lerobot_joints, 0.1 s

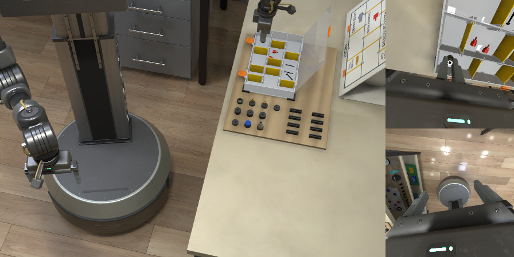R joints 25 -10 -26 86 7 -113 21, 519 -52 156, 0 0 -100, 0 -100 0, 110. L joints -5 81 -123 86 38 -6 -15, -96 640 41, 0 0 -100, 95 -30 0, 10. Torso joints 891. Base. Camera 1341 258 1554, -57 5 -82, 8 100 1
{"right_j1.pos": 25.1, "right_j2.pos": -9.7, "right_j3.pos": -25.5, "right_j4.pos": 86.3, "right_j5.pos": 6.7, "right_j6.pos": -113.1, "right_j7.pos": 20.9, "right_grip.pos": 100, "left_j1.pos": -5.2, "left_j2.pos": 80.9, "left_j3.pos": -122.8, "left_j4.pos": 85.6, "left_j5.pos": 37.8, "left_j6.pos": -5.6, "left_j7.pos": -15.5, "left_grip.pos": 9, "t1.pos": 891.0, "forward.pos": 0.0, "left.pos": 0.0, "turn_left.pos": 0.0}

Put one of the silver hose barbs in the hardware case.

{"right_j1.pos": 25.1, "right_j2.pos": -9.7, "right_j3.pos": -25.5, "right_j4.pos": 86.3, "right_j5.pos": 6.7, "right_j6.pos": -113.1, "right_j7.pos": 20.9, "right_grip.pos": 100, "left_j1.pos": -5.1, "left_j2.pos": 80.9, "left_j3.pos": -122.8, "left_j4.pos": 85.6, "left_j5.pos": 37.7, "left_j6.pos": -5.6, "left_j7.pos": -15.4, "left_grip.pos": 23, "t1.pos": 891.0, "forward.pos": 0.0, "left.pos": 0.1, "turn_left.pos": 0.0}
